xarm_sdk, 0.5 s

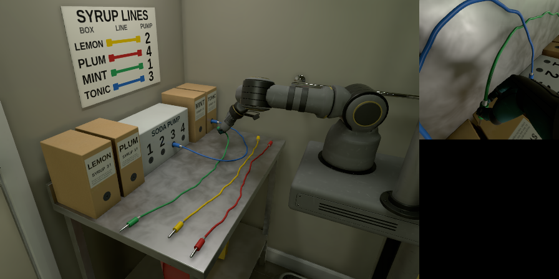R 556 -240 61, 60 -55 -58, 28 82 -50, 3, tips 15 28 104, 13 50 106, 5 38 53. Base. Camera 105 769 539, 41 -81 -43, -89 -45 0
arm.set_servo_cartesian([555.6, -239.9, 61.4, -139.3, 40.4, -169.7])
arm.set_gripper_position(35)
arm.move_thumb(15.3, 28.0, 104.2)
arm.move_index(13.1, 50.1, 105.6)
arm.move_middle(5.3, 37.7, 52.6)
base.move(0.0, 0.0, 0.0)

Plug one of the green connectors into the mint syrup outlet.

arm.set_servo_cartesian([578.1, -220.3, 52.3, -137.3, 33.1, -151.1])
arm.set_gripper_position(0)
arm.move_thumb(13.8, 46.1, 97.2)
arm.move_index(16.6, 31.6, 98.0)
arm.move_middle(5.3, 37.2, 53.3)
